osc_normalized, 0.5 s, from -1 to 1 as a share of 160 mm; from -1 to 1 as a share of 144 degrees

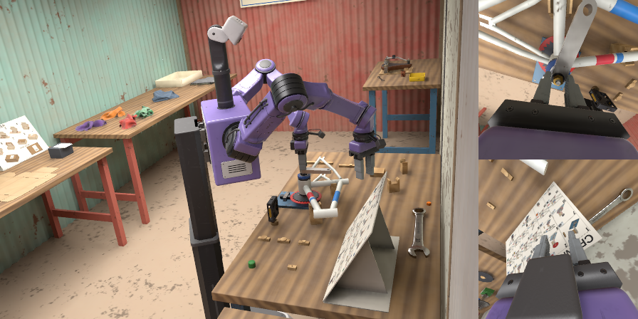R 471 -280 282, 0 0 -100, 90 43 0, 39. L 355 125 178, 0 0 -100, -35 -94 0, 29. Base. Camera -73 -1657 933, 8 93 -35, 98 -13 -13

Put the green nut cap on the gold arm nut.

[0.000, 0.000, 0.000, 0.000, 0.000, 0.000, 0.16, -0.015, -0.226, 0.205, -0.009, -0.018, -0.059, 0.09, 0.000, 0.000, 0.000]
